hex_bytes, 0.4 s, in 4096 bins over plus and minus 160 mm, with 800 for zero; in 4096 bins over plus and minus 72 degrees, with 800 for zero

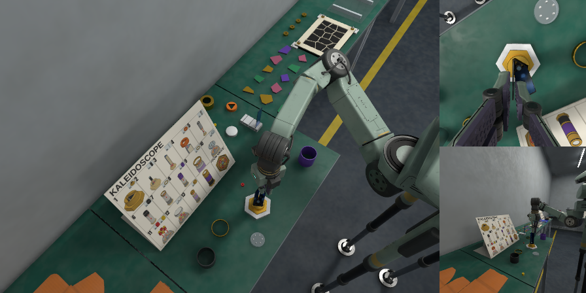R 115 938 420, 1 100 0, -92 1 -39, 6. Base. Camera 1088, -2 85 52, 100 3 0

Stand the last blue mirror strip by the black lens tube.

6237316EA7FF7FE6BFDB1800800800
